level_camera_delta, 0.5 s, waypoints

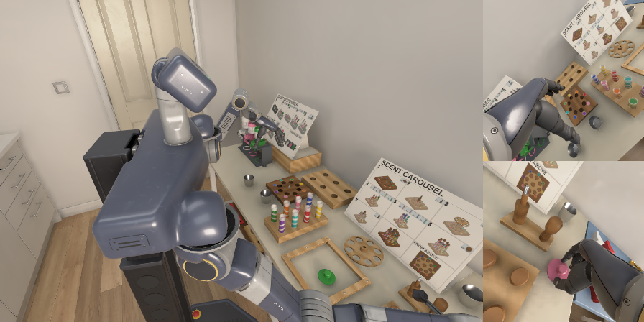R 532 777 296, 0 100 0, 92 0 40, 21, tips 15 21 125, 15 72 126, 6 43 74, -10 41 66, -21 39 59. L 100 478 931, 0 100 0, -99 0 -15, 96, tips 15 12 123, 21 -106 124, 4 -106 125, -13 -107 122, -28 -104 102. Base. Camera 803, -2 51 86, 100 4 0

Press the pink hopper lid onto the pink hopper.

R500501500500500500487t501507500i500489500m500500500r500500500l500500499 L500500500500500500500 B500500500
